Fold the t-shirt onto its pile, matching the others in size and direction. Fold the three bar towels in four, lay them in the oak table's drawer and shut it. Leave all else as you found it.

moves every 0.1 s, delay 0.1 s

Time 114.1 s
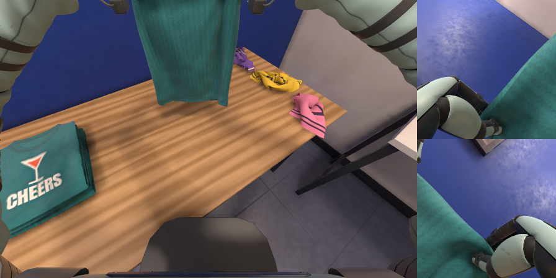C556 R515518358469568567471427561000t518535603i518548606m506547605e600533291 L460518358515568572486573434002t513473605i518458606m503459607e392545285 E500548

Lm502518488 B497503505
B496503506
B501499498
B507494489
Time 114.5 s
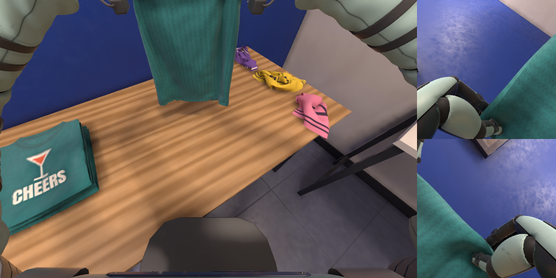C556 R515518358469568567471426561000t518535603i518548606m506547605e600533291 L460518358515568572486574434002t513473605i518458605m503459607e392545286 E500548

B508492486
hold
hold
hold
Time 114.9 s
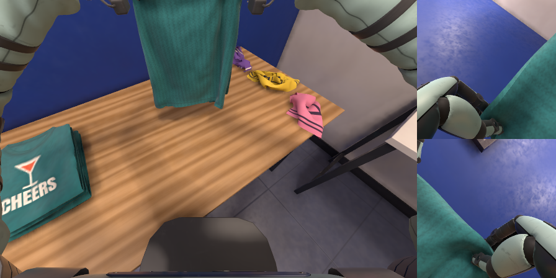C557 R515518358469568566471427562000t518535603i518548606m506547605e599533289 L460518358515568571486573433001t513473605i518458606m503459607e391544284 E500548

hold
hold
hold
hold
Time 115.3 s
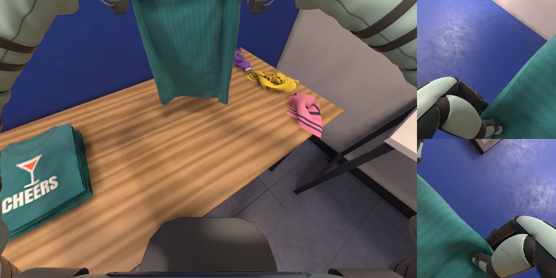C556 R515518358469568567471427561000t518535603i518548606m506547605e601533291 L460518358515568572486574434001t513473605i518458606m503459607e392545286 E500548

hold
hold
hold
R499498498
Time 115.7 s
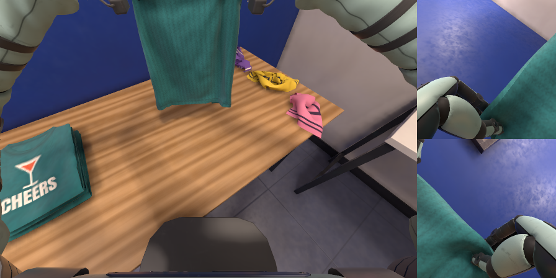C556 R515518358469568567471427561000t518535603i518548606m506547605e600533290 L460518358515568572486573434001t513473605i518458606m503459607e392545285 E500548

R500499499 L500499499
hold
hold
hold
